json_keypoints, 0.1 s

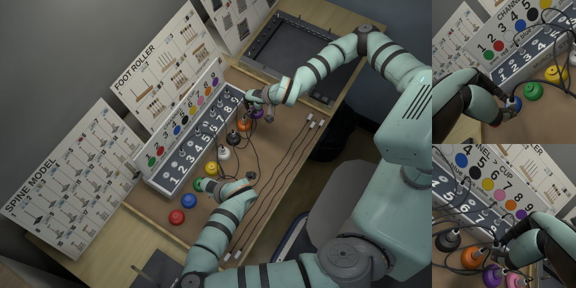R 497 -132 138, 5 7 -100, 99 -9 4, 1, tips 12 29 104, 14 48 106, 6 38 53. L 453 164 121, 7 -7 -100, -99 -12 -6, 1, tips 12 -29 104, 13 -48 105, 6 -38 53. Base. Camera 161 461 1273, 29 -34 -90, -83 -56 -5
{"right": {"points": [491.5, -140.2, 257.7, 486.7, -130.9, 137.7, 507.9, -132.9, 138.6], "thumb": [12.2, 28.8, 104.0], "index": [14.3, 47.7, 105.7], "middle": [5.7, 37.8, 53.2]}, "left": {"points": [444.8, 172.2, 240.2, 442.4, 162.9, 120.2, 463.2, 165.3, 121.4], "thumb": [11.5, -29.3, 104.1], "index": [13.3, -48.1, 104.9], "middle": [5.6, -37.5, 52.9]}, "base": [0.0, 0.0, 0.000]}

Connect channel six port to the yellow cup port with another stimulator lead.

{"right": {"points": [523.1, -133.8, 262.1, 521.1, -104.7, 145.2, 540.9, -107.0, 146.0], "thumb": [14.2, 43.5, 99.2], "index": [16.4, 32.0, 98.9], "middle": [5.7, 37.7, 53.4]}, "left": {"points": [463.0, 161.5, 245.8, 463.4, 132.9, 128.9, 483.1, 135.9, 129.9], "thumb": [13.7, -45.0, 98.2], "index": [16.3, -33.1, 99.0], "middle": [5.6, -37.6, 52.6]}, "base": [-0.1, 0.0, 0.000]}
